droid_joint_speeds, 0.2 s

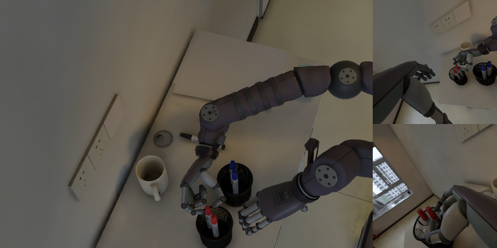R joints 18 81 49 30 6 55 -17, 805 -55 113, -22 89 -41, 97 26 5, 11, tips 15 23 121, 16 62 123, 7 35 79, -9 32 70, -22 32 62. L joints -33 26 -8 100 -50 37 57, 658 45 298, 0 0 -100, -100 0 0, 114, tips 15 24 137, 21 -109 141, 4 -109 141, -13 -110 136, -28 -111 118. Torso joints 508. Camera 807 546 1616, 1 -51 -86, -99 13 -9

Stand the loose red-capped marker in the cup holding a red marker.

[0.01, -0.09, 0.00, -0.04, -0.01, 0.09, 0.07, 0.74, -0.005, -0.068, 0.025, -0.002, 0.076, 0.025, 0.000, 0.000, 0.000, 0.000, 0.000, 0.000, 0.000, 0.000, 0.000, 0.00, 0.00, 0.00, 0.00, 0.00, 0.00, 0.00, 0.00, 0.000, 0.000, 0.000, 0.000, 0.000, 0.000, 0.000, 0.000, 0.000, 0.000, 0.000, 0.000, 0.000, 0.000, 0.000, 0.000]
